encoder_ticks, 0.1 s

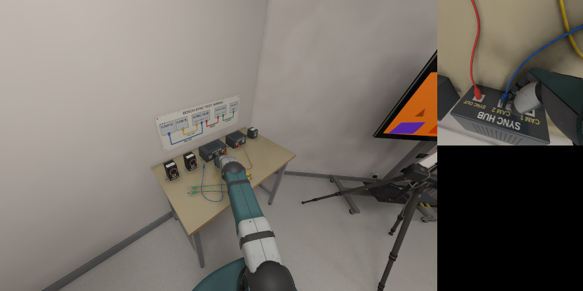R joints 10 78 53 -3 -171, 876 -161 40, 96 -26 -4, 0 13 -99, 1, tips 16 36 124, 16 58 125, 7 45 63. Torso joints 635. Base. Head -20 37. Camera 21 143 821, 76 -27 -60, -34 -94 0
2159,2940,2651,2017,105,1,16,36,124,16,58,125,7,45,63,635,0,0,2048,1821,2464

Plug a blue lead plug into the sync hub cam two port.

2159,2949,2633,2026,104,0,16,52,118,19,41,118,7,45,63,635,0,0,2048,1821,2464
